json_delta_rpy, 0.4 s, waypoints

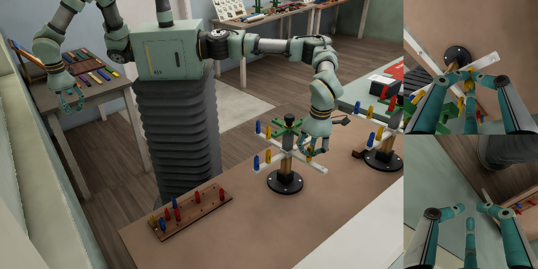R 369 -298 364, 0 0 -100, 37 93 0, 26, tips 0 -21 146, 18 10 146, -19 10 147. L 382 553 209, -8 -7 -99, 71 70 -10, 7, tips 0 10 145, 10 -5 146, -12 -7 145. Base. Camera 1203 400 829, -81 -21 -55, -18 98 -10

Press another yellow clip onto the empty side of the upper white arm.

{"right": {"position": {"x": -0.1, "y": 0.2, "z": 0.1}, "rotation": {"roll": 0.1, "pitch": 0.0, "yaw": 0.0}, "thumb": {"thumb_x": 0.0, "thumb_y": -0.1, "thumb_z": 0.0}, "index": {"index_x": 0.0, "index_y": 0.1, "index_z": 0.0}, "middle": {"middle_x": -0.2, "middle_y": 0.2, "middle_z": 0.2}}, "left": {"position": {"x": 0.1, "y": 0.2, "z": -4.5}, "rotation": {"roll": 0.1, "pitch": 0.0, "yaw": 0.0}, "grip": 0.00, "thumb": {"thumb_x": 0.0, "thumb_y": -12.0, "thumb_z": -6.9}, "index": {"index_x": -21.1, "index_y": 8.9, "index_z": -14.0}, "middle": {"middle_x": 20.8, "middle_y": 8.4, "middle_z": -13.0}}}
